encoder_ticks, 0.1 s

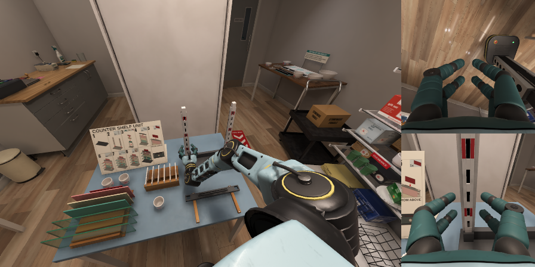R joints 59 31 -122 60 -22 -78 -124, 619 -366 896, 88 -47 0, -47 -88 0, 43, tips 18 -29 131, 19 30 131, -19 30 131, -19 -30 131. L joints 96 133 -85 130 -87 100 -93, 205 501 1109, 0 0 -100, 0 -100 0, 12, tips 19 15 131, 19 -14 131, -19 -14 131, -19 14 131. Torso joints 801. Base. Head -40 40. Camera 118 -54 1511, 59 -49 -64, -64 -77 0
2714,2395,655,2732,1794,1162,641,43,18,-29,131,19,30,131,-19,30,131,-19,-30,131,3140,3556,1086,3523,1061,3189,995,12,19,15,131,19,-14,131,-19,-14,131,-19,14,131,801,0,0,2048,1593,2503

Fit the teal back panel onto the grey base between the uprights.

2718,2457,627,2895,1747,1050,610,20,18,-18,131,19,18,131,-19,18,131,-19,-17,131,3141,3556,1086,3523,1061,3189,995,13,19,15,131,19,-14,131,-19,-14,131,-19,15,131,801,0,0,2048,1593,2503
